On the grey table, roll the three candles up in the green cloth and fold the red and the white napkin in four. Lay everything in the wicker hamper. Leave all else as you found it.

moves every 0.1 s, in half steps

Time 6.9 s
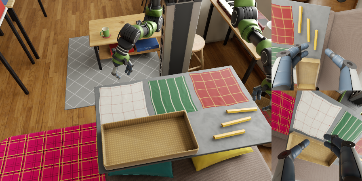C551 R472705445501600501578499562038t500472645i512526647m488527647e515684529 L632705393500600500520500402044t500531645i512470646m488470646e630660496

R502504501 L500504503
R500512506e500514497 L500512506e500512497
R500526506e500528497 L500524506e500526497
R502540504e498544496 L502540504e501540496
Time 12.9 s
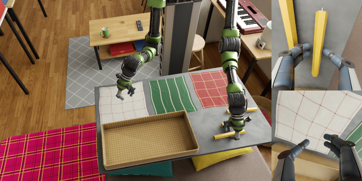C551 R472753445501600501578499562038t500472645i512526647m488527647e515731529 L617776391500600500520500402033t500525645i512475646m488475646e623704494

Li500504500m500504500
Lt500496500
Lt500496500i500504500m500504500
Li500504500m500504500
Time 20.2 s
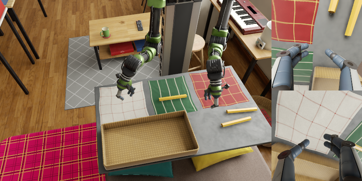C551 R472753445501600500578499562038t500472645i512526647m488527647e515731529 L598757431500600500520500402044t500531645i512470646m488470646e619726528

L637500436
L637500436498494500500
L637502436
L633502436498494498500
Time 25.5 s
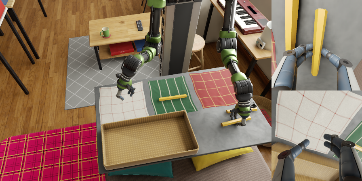C551 R472752445501600501578499562038t500472645i512526647m488527647e515731529 L632776412500600500524500403019t500519645i512483646m488483646e629721515

L500480500
L500462500
L502452502
L501460504
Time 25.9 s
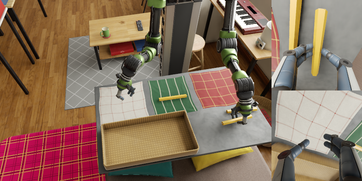C551 R472752445501600501578499562038t500472645i512526647m488527647e515731529 L632771411500600500524500403019t500520645i512483647m488483647e629721515

hold
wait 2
L500498500
hold
L497482504
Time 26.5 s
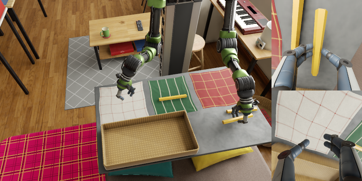C551 R472752445501600501578499562038t500472645i512526647m488527647e515731529 L632769412500600500524500403019t500520645i512483647m488483647e629721515

L491454509
L466434523
L430432546
L397450567
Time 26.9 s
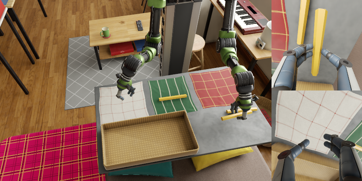C551 R472752445501600501578499562038t500472645i512526647m488527647e515731529 L627760414500600500524500403019t500520645i512483647m488483647e628721517

L378470582500502500500
L369486587500504500500
L367496589502506500500
L365500586502506500500
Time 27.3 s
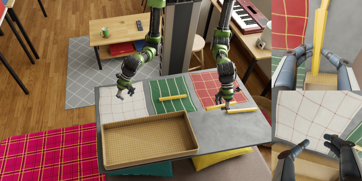C551 R472752445501600501578499562038t500472645i512527647m488527647e515731529 L606757428500600499522499403019t500520645i512483647m488483647e622725526

L367500587502506500500
L367500587500506500500
L367500589500506500500
L367498589500506502500
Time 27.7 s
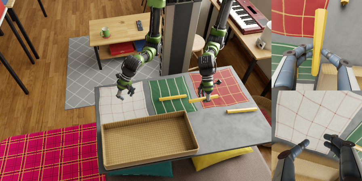C551 R472753445501600501578499562038t500472645i512526647m488527647e515731529 L584757442501600499519499402019t500520645i512483647m488483647e617727534

L367498589502506502500
L367500587502506502500
L367500587502506500500
L372516583
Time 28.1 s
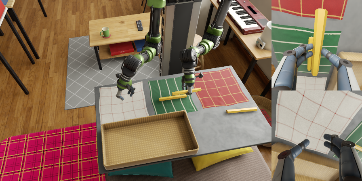C551 R472753445501600501578499562038t500472645i512526647m488527647e515731529 L561757456500600500516499401019t500520645i512483647m488483647e611727537

L383544577
L408570561
L443582540500502502500
L473576520
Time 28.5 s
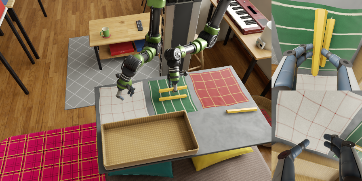C551 R472753445501600501578499562038t500472645i512526647m488527647e515731529 L544766467501600500515500401019t500520645i512483647m488483647e606726540

L493564509
L499542504t500496499i500504499m500504499
L502522502t500499500i500501500m500501500
Lt500502500i500498500m500498500
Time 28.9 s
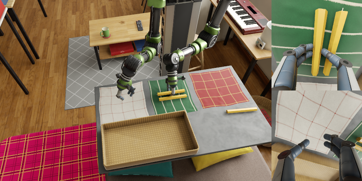C551 R472752445501600501578499562038t500472645i512526647m488527647e515731529 L543775468500600500514500401020t500520645i512483647m488483647e606727541

Lt500503500i500497500m500497500
Lt500504500i500496500m500496500
hold
Lt500502500
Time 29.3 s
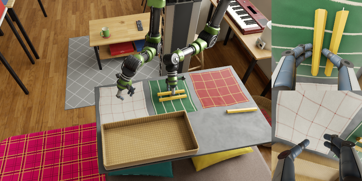C551 R472753445501600501578499562038t500472645i512526647m488527647e515731529 L543775468500600500514500401027t500524645i512479647m488479647e607727541

hold
hold
hold
L502468502
L504436501
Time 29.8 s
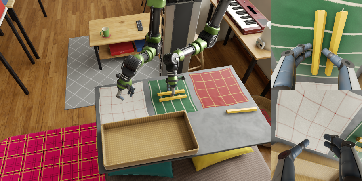C551 R472753445501600501578499562038t500472645i512526647m488527647e515731529 L543775468500600500514500401029t500524645i512478647m488478647e607727541

L521402493i500498500m500498500
L547392485t500503500i500495499m500495499
L586412471500498500500t500506500i500492499m500492499
L618446460500496500500i500493500m500493500
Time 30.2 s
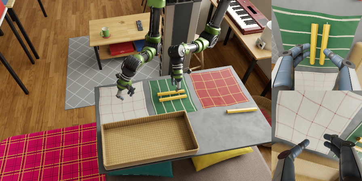C551 R472753445501600501578499562038t500472645i512526647m488527647e515731529 L551757465500600499515500401037t500528645i512473646m488473646e608727540

L637480450502494498500m500495500
L646496448500492498500t500502500
L646500448500492498500
L646502448498492500500
